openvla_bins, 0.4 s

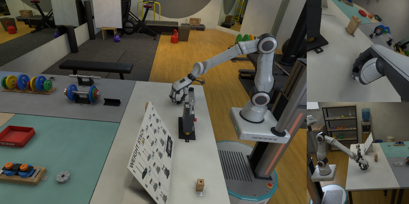R 188 -5 1420, -5 83 56, -98 5 -16, 19, tips 21 44 177, 34 86 178, 8 84 178, -14 57 90, -30 56 81. Base. Camera 807, 3 -83 -56

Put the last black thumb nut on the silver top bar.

128 102 107 128 127 127 8 128 128 128 128 128 128 128 128 128 127 129 124 128 129 124 128 128 128
